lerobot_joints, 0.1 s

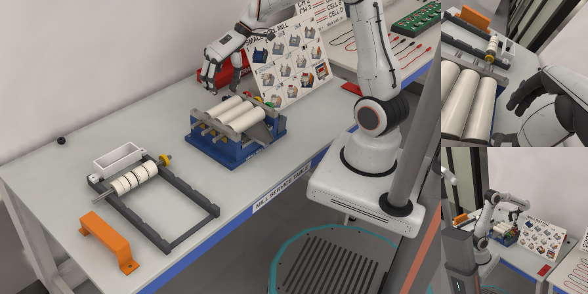R joints 21 19 103 29 72 -125, 601 -31 951, 2 10 -100, 52 85 9, 51, tips 36 25 177, 34 97 178, 9 97 178, -14 57 94, -31 56 84. Torso joints 470. Base. Camera -80 1126 1762, 40 -67 -63, -86 -51 0
{"j1.pos": 20.6, "j2.pos": 18.9, "j3.pos": 103.3, "j4.pos": 29.4, "j5.pos": 72.4, "j6.pos": -124.8, "grip.pos": 37, "thumb_x.pos": 35.5, "thumb_y.pos": 25.2, "thumb_z.pos": 177.4, "index_x.pos": 33.7, "index_y.pos": 97.4, "index_z.pos": 178.3, "middle_x.pos": 9.2, "middle_y.pos": 97.3, "middle_z.pos": 178.1, "ring_x.pos": -13.9, "ring_y.pos": 57.2, "ring_z.pos": 93.7, "little_x.pos": -30.6, "little_y.pos": 55.8, "little_z.pos": 84.2, "t1.pos": 470.1, "forward.pos": 0.0, "left.pos": 0.0, "turn_left.pos": 0.0}

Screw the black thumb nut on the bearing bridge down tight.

{"j1.pos": 24.0, "j2.pos": 21.5, "j3.pos": 100.1, "j4.pos": 27.7, "j5.pos": 75.6, "j6.pos": -130.6, "grip.pos": 42, "thumb_x.pos": 3.0, "thumb_y.pos": 20.0, "thumb_z.pos": 175.4, "index_x.pos": 33.4, "index_y.pos": 97.9, "index_z.pos": 178.2, "middle_x.pos": 9.1, "middle_y.pos": 97.2, "middle_z.pos": 178.1, "ring_x.pos": -14.0, "ring_y.pos": 57.3, "ring_z.pos": 93.0, "little_x.pos": -29.8, "little_y.pos": 55.9, "little_z.pos": 83.9, "t1.pos": 469.7, "forward.pos": 0.0, "left.pos": 0.2, "turn_left.pos": 0.0}
